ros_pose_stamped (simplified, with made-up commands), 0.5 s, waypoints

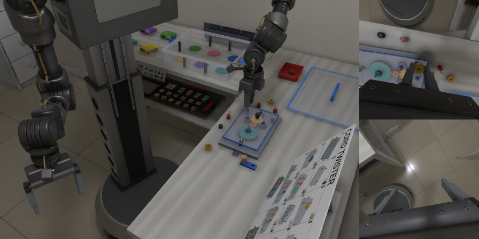R 334 -403 95, 23 -13 -97, -1 -99 13, 110. L 335 348 69, -1 0 -100, -28 96 0, 24. Base. Camera 954 -413 789, -63 44 -64, 60 80 -4
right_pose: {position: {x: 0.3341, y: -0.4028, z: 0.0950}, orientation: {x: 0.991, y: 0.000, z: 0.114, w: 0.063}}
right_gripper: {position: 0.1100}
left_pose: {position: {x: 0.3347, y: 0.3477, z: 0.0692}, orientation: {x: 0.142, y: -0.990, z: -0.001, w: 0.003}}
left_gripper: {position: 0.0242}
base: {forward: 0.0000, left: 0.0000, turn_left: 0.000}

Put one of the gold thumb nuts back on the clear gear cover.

right_pose: {position: {x: 0.3331, y: -0.4023, z: 0.0956}, orientation: {x: 0.991, y: 0.000, z: 0.115, w: 0.063}}
left_pose: {position: {x: 0.3387, y: 0.3422, z: 0.0654}, orientation: {x: 0.162, y: -0.987, z: 0.000, w: 0.002}}
left_gripper: {position: 0.0000}
